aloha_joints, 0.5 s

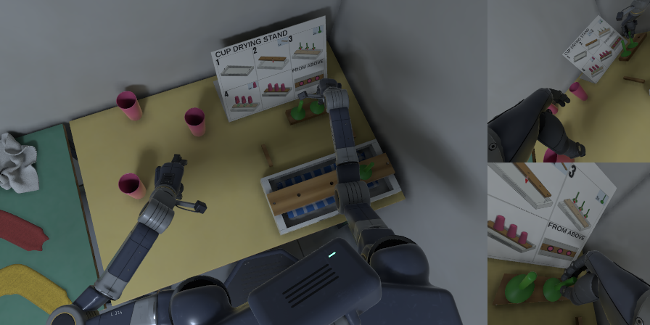R joints 10 48 -6 46 -4 -58 15, 699 -292 898, 0 0 -100, 95 -30 0, 7, tips 15 34 125, 24 55 126, 6 56 126, -10 40 66, -21 39 59. L joints 83 82 -91 126 58 -54 36, 441 240 1073, 15 -4 -99, -96 24 -15, 88, tips 15 4 124, 23 -98 125, 6 -98 125, -10 -40 66, -21 -39 59. Torso joints 660. Base. Camera 107 113 2173, 30 -6 -95, -20 -98 0
[1.446, 1.431, -1.591, 2.197, 1.009, -0.950, 0.629, 0.91, 0.015, 0.004, 0.124, 0.023, -0.098, 0.125, 0.006, -0.098, 0.125, -0.010, -0.040, 0.066, -0.021, -0.039, 0.059, 0.168, 0.836, -0.102, 0.809, -0.071, -1.008, 0.255, 0.07, 0.015, 0.034, 0.125, 0.024, 0.055, 0.126, 0.006, 0.056, 0.126, -0.010, 0.040, 0.066, -0.021, 0.039, 0.059, 0.660, 0.000, 0.000, 0.000]

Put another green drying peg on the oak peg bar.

[1.448, 1.432, -1.591, 2.199, 1.009, -0.950, 0.629, 0.91, 0.015, 0.004, 0.124, 0.023, -0.098, 0.125, 0.006, -0.099, 0.125, -0.010, -0.040, 0.066, -0.021, -0.039, 0.060, 0.174, 0.817, -0.096, 1.021, -0.064, -1.199, 0.231, 0.00, 0.016, 0.046, 0.121, 0.023, 0.051, 0.124, 0.006, 0.051, 0.123, -0.010, 0.040, 0.060, -0.020, 0.040, 0.054, 0.660, 0.000, 0.000, 0.000]
